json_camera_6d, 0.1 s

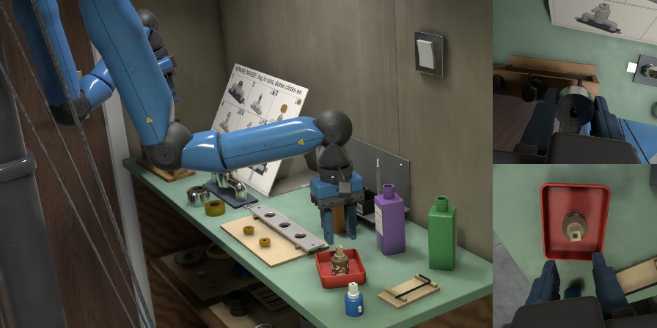R 188 141 1547, 11 93 35, 96 -19 22, 37. L -216 -190 2170, 26 82 51, 48 36 -80, 38. Base. Camera 801, -10 -93 -35
{"right": {"position": [0.188, 0.141, 1.547], "rotation": [-0.271, -0.311, 0.911, 0.957, -0.192, 0.219], "gripper": 0.037}, "left": {"position": [-0.216, -0.190, 2.170], "rotation": [0.841, -0.450, 0.300, 0.476, 0.355, -0.804], "gripper": 0.038}, "base": [0.000, 0.000, 0.000]}

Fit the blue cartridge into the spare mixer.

{"right": {"position": [0.193, 0.154, 1.504], "rotation": [-0.329, -0.299, 0.896, 0.938, -0.210, 0.274], "gripper": 0.041}, "left": {"position": [-0.216, -0.191, 2.170], "rotation": [0.842, -0.449, 0.300, 0.476, 0.356, -0.804], "gripper": 0.028}, "base": [0.000, 0.000, 0.000]}
